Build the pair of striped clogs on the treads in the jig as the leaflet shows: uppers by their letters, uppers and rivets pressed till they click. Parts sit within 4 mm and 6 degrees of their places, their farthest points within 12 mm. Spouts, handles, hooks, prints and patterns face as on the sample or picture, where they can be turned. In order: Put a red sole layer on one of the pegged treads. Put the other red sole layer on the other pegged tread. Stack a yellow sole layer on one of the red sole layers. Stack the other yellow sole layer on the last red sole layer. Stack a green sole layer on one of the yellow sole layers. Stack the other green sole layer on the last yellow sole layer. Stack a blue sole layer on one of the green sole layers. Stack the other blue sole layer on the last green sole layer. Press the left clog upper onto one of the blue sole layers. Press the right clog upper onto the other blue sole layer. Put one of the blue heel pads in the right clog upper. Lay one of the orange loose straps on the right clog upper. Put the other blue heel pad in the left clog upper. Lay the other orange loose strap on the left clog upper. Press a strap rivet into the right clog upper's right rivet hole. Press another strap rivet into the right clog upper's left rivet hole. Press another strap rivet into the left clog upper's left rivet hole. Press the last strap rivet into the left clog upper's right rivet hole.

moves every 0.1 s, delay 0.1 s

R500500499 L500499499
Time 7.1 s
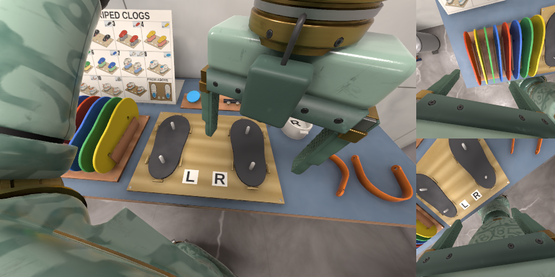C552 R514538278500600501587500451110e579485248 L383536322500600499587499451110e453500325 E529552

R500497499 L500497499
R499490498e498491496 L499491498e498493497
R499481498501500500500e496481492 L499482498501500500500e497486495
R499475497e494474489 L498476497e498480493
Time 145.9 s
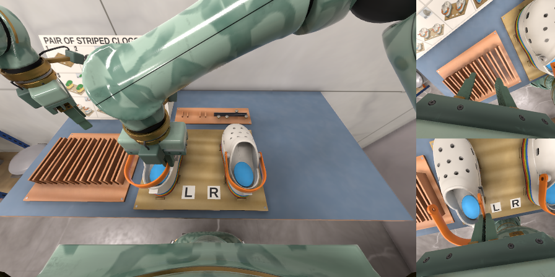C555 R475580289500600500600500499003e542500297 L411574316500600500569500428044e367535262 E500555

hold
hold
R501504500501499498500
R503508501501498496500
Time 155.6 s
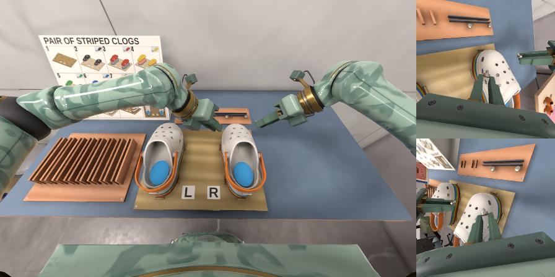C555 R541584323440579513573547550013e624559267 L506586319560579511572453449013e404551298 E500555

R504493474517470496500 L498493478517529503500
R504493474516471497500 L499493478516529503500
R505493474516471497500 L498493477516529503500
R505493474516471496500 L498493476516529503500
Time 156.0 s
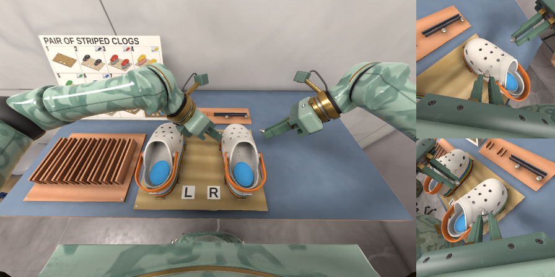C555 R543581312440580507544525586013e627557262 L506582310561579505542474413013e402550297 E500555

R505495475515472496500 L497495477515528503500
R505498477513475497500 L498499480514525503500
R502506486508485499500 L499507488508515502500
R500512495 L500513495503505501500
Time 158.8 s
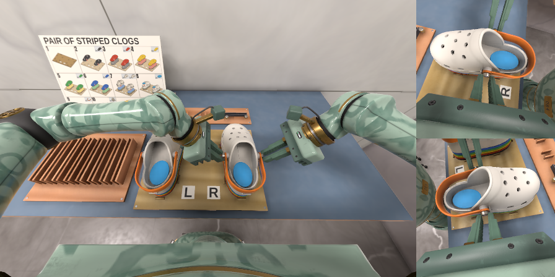C555 R541592300444583500499499600013e628561256 L508592299558582499499500400013e405557297 E500555

R494500500 L506500500
R492500500 L507500500
R490500499 L509500499
R489500498
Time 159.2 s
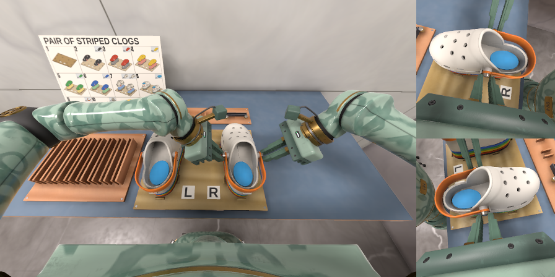C555 R541593300446584501500499600013e628561258 L508593299556583499499500400013e406557298 E500555

hold
hold
R493500498 L505500499
R496500499 L503499499
R499500500 L501499499
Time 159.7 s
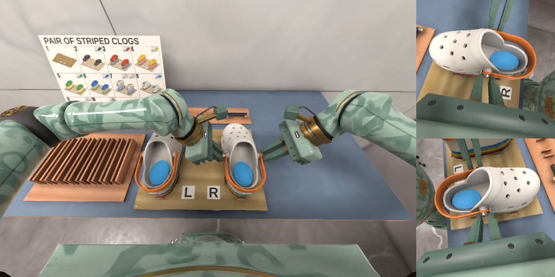C555 R541593300445584500500499600013e628562257 L508593299557582499499500400013e406557297 E500555

R501500500 L498499499
R502499500
hold
hold
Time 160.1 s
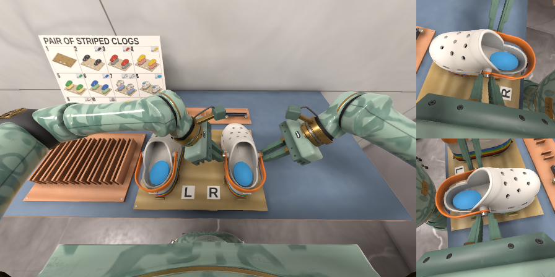C555 R541593300443582500499500600013e628562256 L509593299558581499499500400013e405558297 E500555

R501499500 L498499500
R500499499 L499499500
hold
L500499500
hold
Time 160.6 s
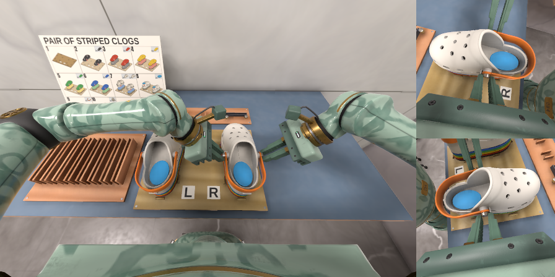C555 R541593300444583500500499600013e628561257 L509593299558581499499500400013e405557297 E500555

R500499499500500500517
hold
hold
R500500500
L500499499500499500517
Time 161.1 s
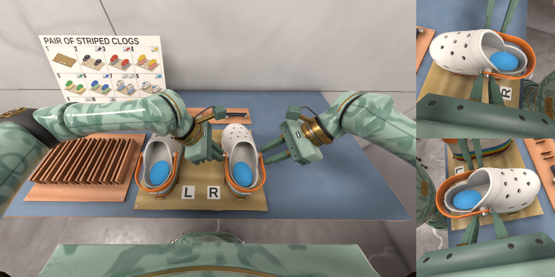C555 R541592300444583500500499600030e628561257 L509593299558581499499500400013e405557297 E500555

hold
L500500500500500500500
L500500500
R501498500
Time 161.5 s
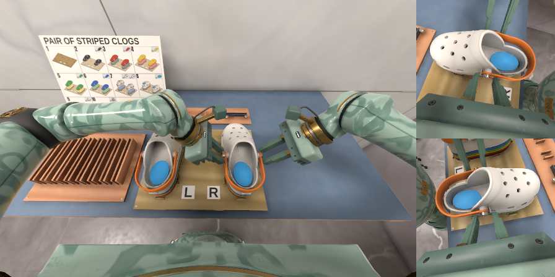C555 R541593300444583500500500600030e628561257 L509593299558582499499500400030e406557297 E500555

R506493499
R510485499 L499499499
R508470501499502500500 L494493499
R504460504497505501500 L490485500
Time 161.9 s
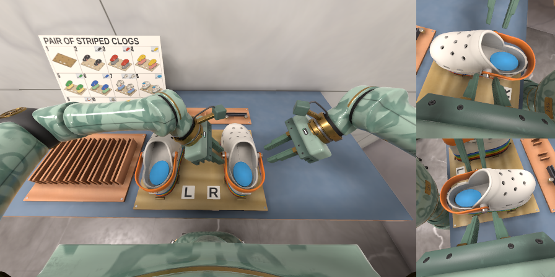C555 R544585300444583501501500600030e630557256 L507591299558582499499500400030e404556297 E500555

R501473512492514502500 L492470501499499500500
R499491520486524503514 L497460504497495500500
R498501523483529503500 L502473512492485499500
R498505523483531503500 L505491520486476497514
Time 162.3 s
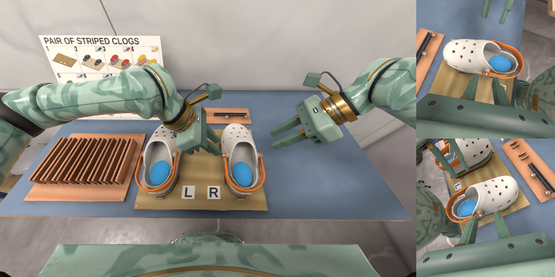C555 R544578308441581504532518593044e629554260 L506579302558581501510494401030e403547299 E500555

R498506523483531504500 L505502523483471496500
R499506523483531504500 L505506523483469497500
R499506523482531504500 L506506523483469497500
R499506523482530504500 L505506523483469496500
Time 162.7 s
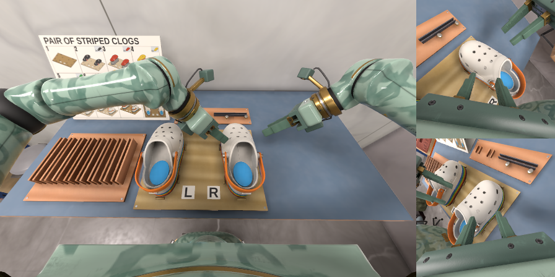C555 R543581318440579511568543560044e627555264 L508580312561579507552468421044e404547299 E500555

R499506523481530503500 L505507522482470497500
R498506523480529504500 L505507522481470497500e509504503
R499506523479528505500 L505507523481470496500
R499506522478527505500 L505507523480472496500
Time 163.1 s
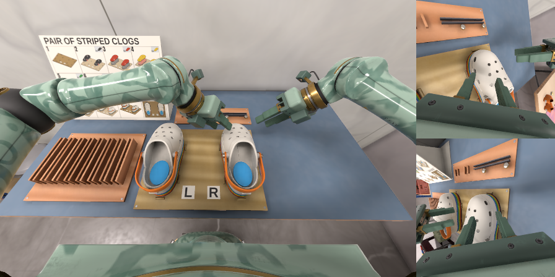C555 R543584327441579514580557516044e624556268 L510584321560579511575449458044e407548300 E500555

R498506522477526505500 L505507523479473496500
R498506522476525506500 L505506522478473495500
R498506521475525507500 L505506522477473495500
R498505520475524507500 L506507521476475494500
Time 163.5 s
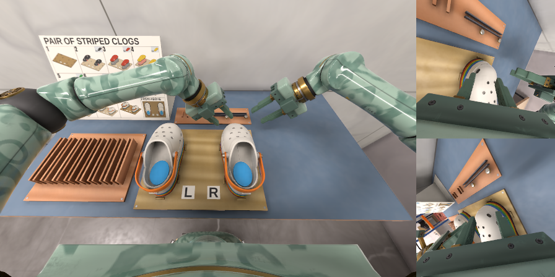C555 R542587339437577508568559456044e618556277 L513587333561579509577439518044e413549302 E500555

R498504520475523508500 L506506520476476493500
R497504519475522509500 L506505520475477493500
R497504520474522509500 L506505520474477492500
R497504520474522509500 L507505519475478491500
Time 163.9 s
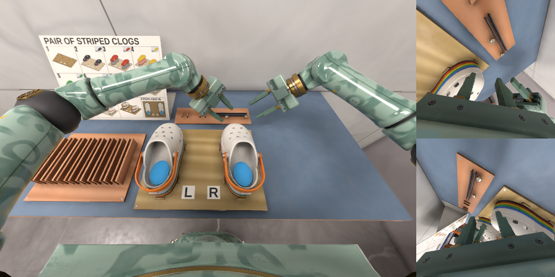C555 R541590348429570501538540417044e612557283 L516590342567574501555449566044e418552303 E500555

R497504521475522509500 L506504519475478491500
R497505521475521509500 L507504520474478491500
R498512518479518508500 L507505520474478491500
R499519514484514506500 L506506520475479491500
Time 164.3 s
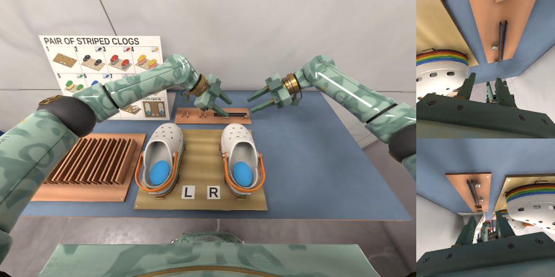C555 R540593357420560500506509401044e606559288 L519593351577564497522477595044e424556304 E500555

R499521507492508503500 L505511518479483493500
R500518502 L504519514484487495500
R500510500 L503521507492492497500
L501518502
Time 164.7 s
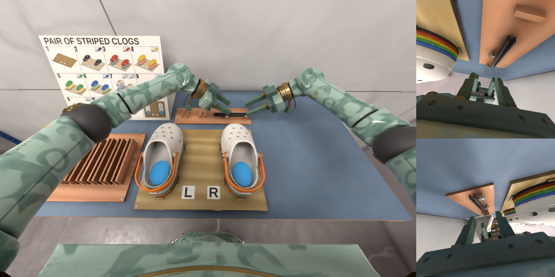C555 R540600359418558502499501400044e603562288 L521599357582557498503500600044e429560303 E500555

R500499499500500500500 L499510500
hold
L500500499
hold
R500501499500500500481 L500500499500500500481
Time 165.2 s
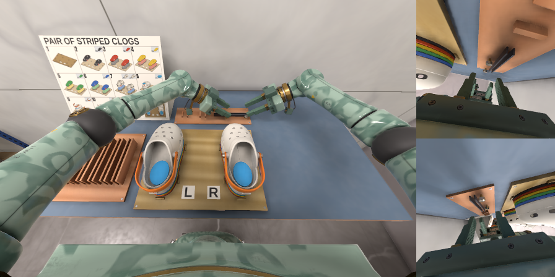C555 R540601359418557502499501400044e603562289 L521603358582557499501500600044e431563303 E500555

R500506499 L500504499
R500511499 L500509499
R500513499500499499500 L500511500
R501513499 L500511500
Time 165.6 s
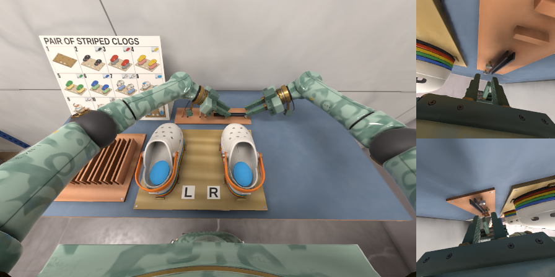C555 R540604359418558501499501400025e602564289 L521606358582557499501501600025e432565302 E500555

R500511499 L500510499
R500508499 L500507499
R500504499 L500503500
R500501499500500500485 L500501500500500500485
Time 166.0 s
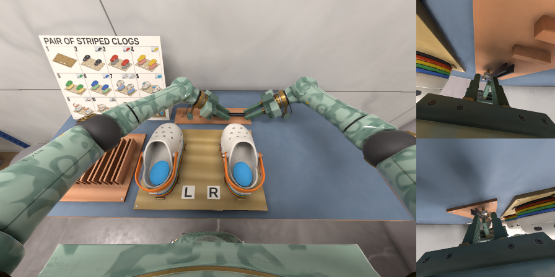C555 R540608359419558501499501400025e601566289 L521609358582557499501500600025e433566301 E500555

hold
hold
L500500499
L500500499500500501497
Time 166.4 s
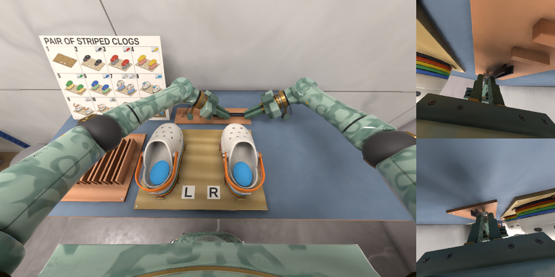C555 R540609359418558501499501400013e601566289 L521610358582557499501501600013e433566301 E500555

R500501500500500500497 L500500499500500501506
R500501500500500500506
L500500500
R500499500 L500499500
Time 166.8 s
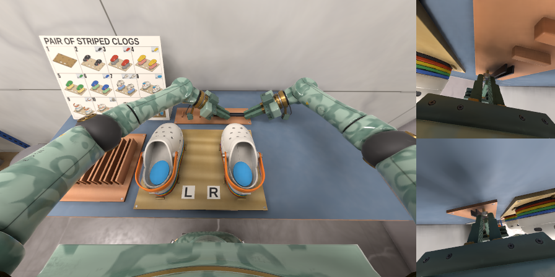C555 R540609359418558501499501400013e601566289 L521610358582557499501501600013e433566302 E500555

R500492500 L500492500
R500482499 L499482499501501500500
R499466498501499500500 L494470495505504501500
R497455497504497499500 L487464490511509503500
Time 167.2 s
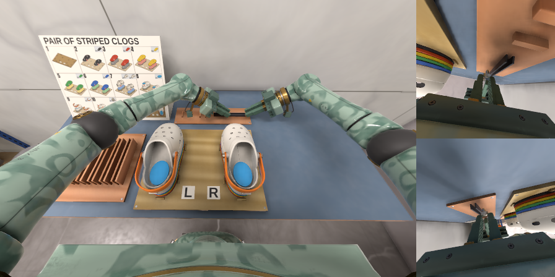C555 R540600358418558501500501400013e603562288 L520602357581558499504497600013e429563302 E500555

R491461490511491496500 L478473483518515506500e469481502
R484473482518485494500 L472485479523520508500
R481485479523481492500 L470491478525522509500
R480492479525479491500 L470492478527523509500
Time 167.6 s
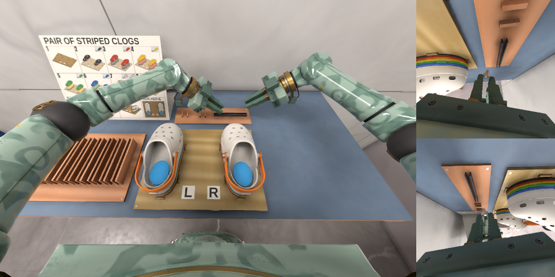C555 R534588352424565501521525406013e607557287 L509594349574567499532467589013e415556301 E500555

R480495479526478491500 L470492479527523509500
R480496479526478491500 L470491480526523509500
R480497480526478492500 L470491479526523509500
R480496480525478492500 L470491479526524508500
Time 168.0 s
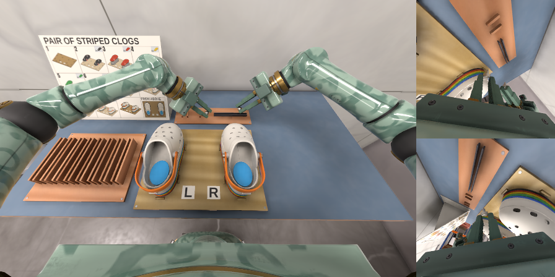C555 R525587343434575505554553435013e608557287 L495590340565576505563443554013e401553296 E500555

R480496479525478492500 L470490479525525507500
R479496478525477492500 L469490478525525507500
R478495478524476493500 L468490476524526506500
R478495478523475494500 L468489476523527505500
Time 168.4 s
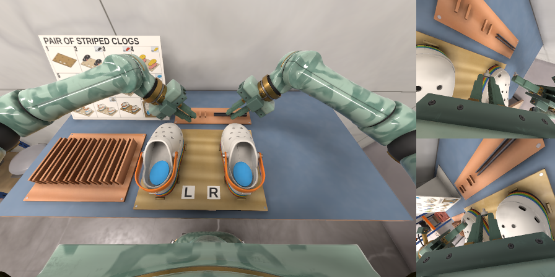C555 R517585335440579511575561475013e607558287 L484586331560579511579439509013e391551290 E500555

R477495477522474495500 L469490476522528505500
R476494476521473496500 L470489476521529505500
R477494476520472496500 L470489477520530504500
R477495477520472496500 L470490477519531503500
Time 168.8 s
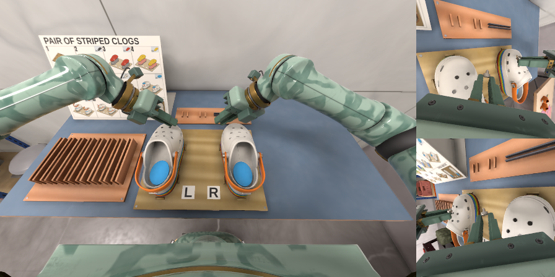C555 R506583324441579513578553534013e602560290 L468581320560579512573453450013e376549275 E500555

R477495477519472496500 L471490476518531503500
R478494477518471496500e483505509 L471490476517531504500
R479494477517470497500 L471490477517532504500
R479495477517470497500 L470490477517532503500
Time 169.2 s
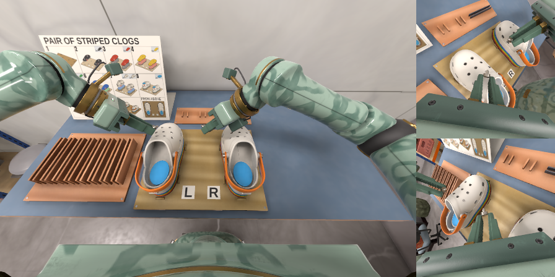C555 R496581314440580509555533577013e594562294 L455576310560580505541475413013e368546262 E500555

R478496477517470497500 L470491476517531503500
R478496476517470497500 L471494476516530503500
R479497477516472496500 L479509483511522502500
R481499480514475497500 L488523491506512501500
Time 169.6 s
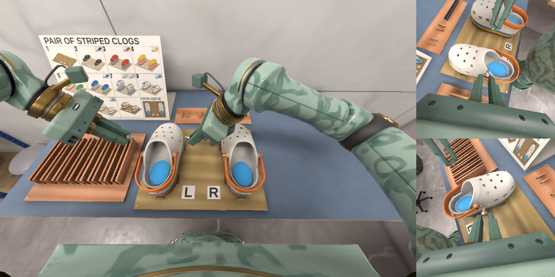C555 R487579305441581503520510597013e587561298 L445575301558582500505496400013e364542252 E500555

R489507488508485498500 L494525496503505501500
R497514495503494499500 L498520499
R500510498 L500511499
Re499507497
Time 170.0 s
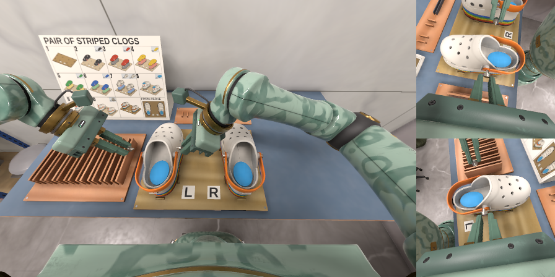C555 R483583301444583500500500600013e581563300 L443584299557582499498500400013e362542247 E500555

hold
hold
R501504501 L501507500
R501509501 L501514500500499500500
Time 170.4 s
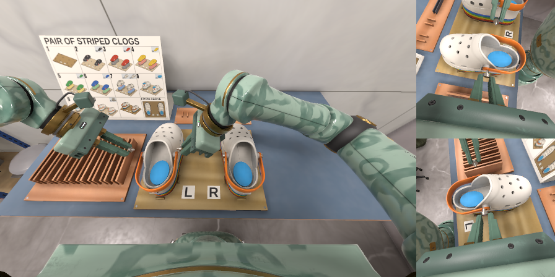C555 R483584301444583501500500600013e581565299 L443586299557582499498500400013e362543247 E500555

R501515500500500501500 L501517500
R501518500 L501515499
R500515500 L502510499
R500511500 L502504499
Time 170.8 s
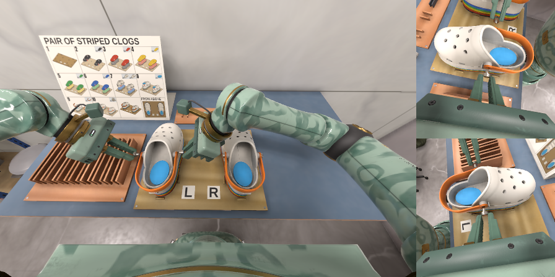C555 R483591301443582500500500600013e582570296 L443592299557582499499500400013e363544247 E500555

R500507499 L502501499
R499503500 L503500500
R497500500 L504499500
R496500499 L504499500
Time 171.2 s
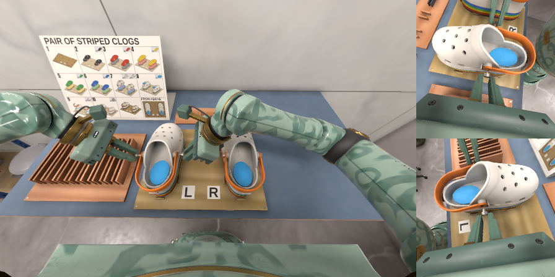C555 R483593302443582500500500600013e581572295 L444593299557582499499500400013e363545248 E500555

R496499499 L504499500
R497499500 L504500500500500499500
R497499500 L503500500
R497499500 L503499500
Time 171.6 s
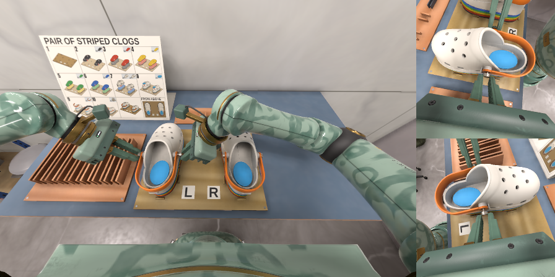C555 R481593302443582500500500600013e580572296 L446593299557582499499500400013e363546249 E500555

R497499500
R497500499
hold
L500500499
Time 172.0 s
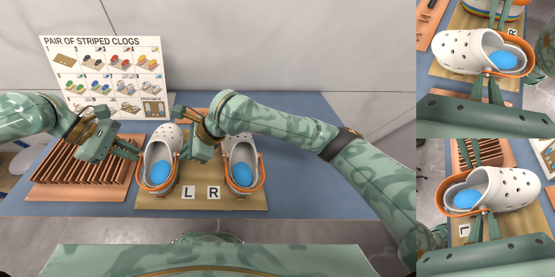C555 R480593301443582501500500600013e579572296 L446593299557582499499500400013e363546249 E500555

hold
hold
R498500500 L502499500
R496500500 L504500500
R495500500 L506500500
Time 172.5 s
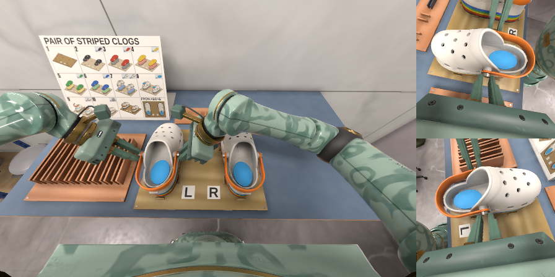C555 R479593302443582500500500600013e578571297 L446593300557582499499500400013e364546250 E500555

R494500501 L508500499
R492501501 L510500499
R491501501 L511500499
L511500499
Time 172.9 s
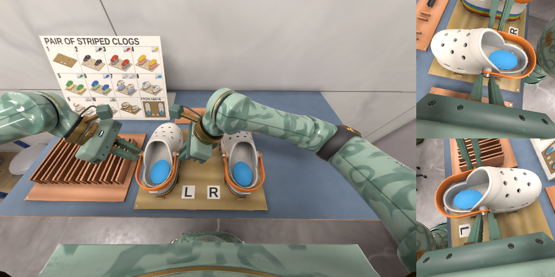C555 R479593302444583500500500600013e577571297 L447593300555583500499500400013e364547251 E500555

hold
hold
R494500501 L507500499
R497500501 L504500500
R499500501 L502500500500500498500
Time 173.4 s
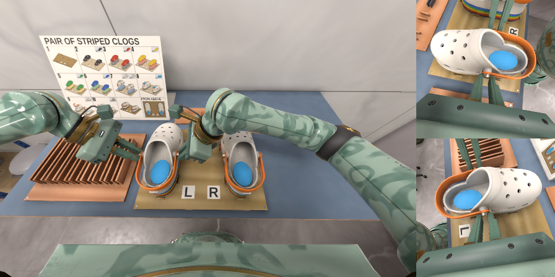C555 R479593302444583500500500600013e578571297 L447593300556583500499500400013e364547250 E500555

R501500501 L499500500
hold
R502500501
hold
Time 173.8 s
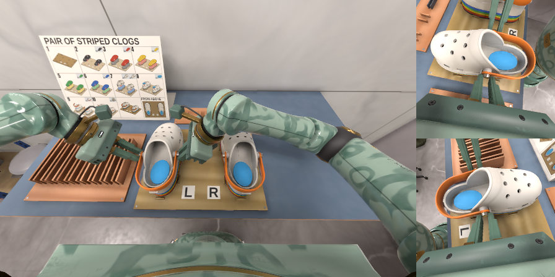C555 R479593302443582500500500600013e578572296 L447593300558582499499500400013e364547250 E500555

hold
R501499501
R500499500
R499499500
hold
R499500500
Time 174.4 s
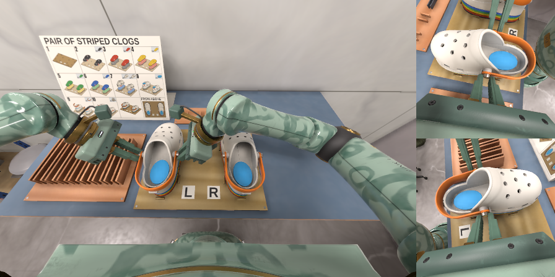C555 R479593302443582500500500600013e578571297 L447593300557582499499500400013e364546250 E500555

L500500500500500500517
hold
hold
hold
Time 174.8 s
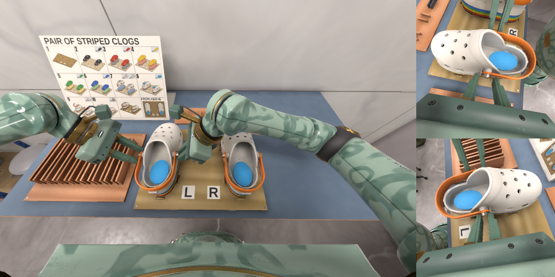C555 R479593302443582500500500600013e578571297 L447593300557582499499500400030e364547250 E500555

R500500500501500500517
hold
hold
L501499499
R500499499 L500498499
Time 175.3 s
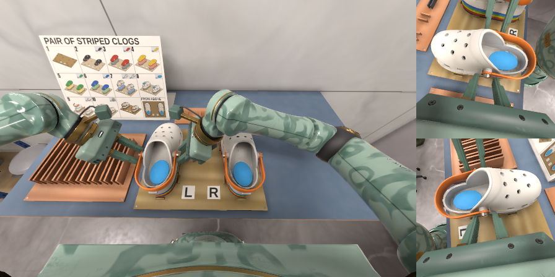C555 R479593302443582501500499600030e578571297 L447593300557582499499500400030e364547250 E500555

L495494500
R501499499 L490488500
R505495499 L486477501
R510488500 L484466503500500500530
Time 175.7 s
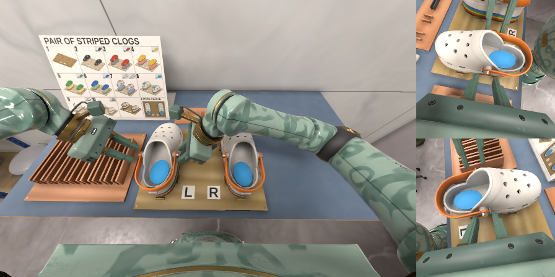C555 R480592301443582501500499600030e579571297 L443587300557582500499500400030e363543247 E500555

R515476502 L483460505500501500500
R518466504499500500530e513477507 L485461505
R518461505e513473507 L489470503
R517461505e512470507 L493482502
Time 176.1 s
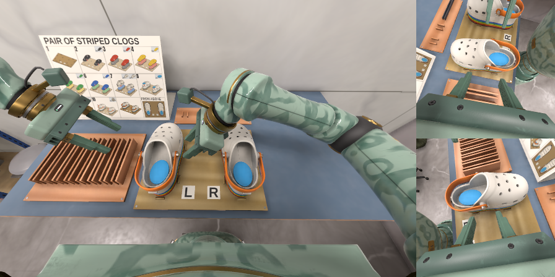C555 R487579303443582501500500600060e584561299 L436571302557582499499500400060e362539246 E500555

R513469503e509477504 L497491501
R508481502
R503491501500500499500
hold
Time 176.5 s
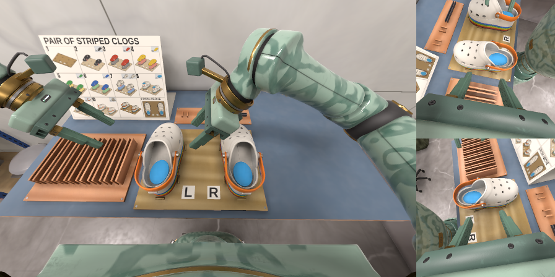C555 R491569304443582501501499600060e587554300 L435569302557582499498500400060e362539246 E500555

R500500500500500500500
hold
hold
hold
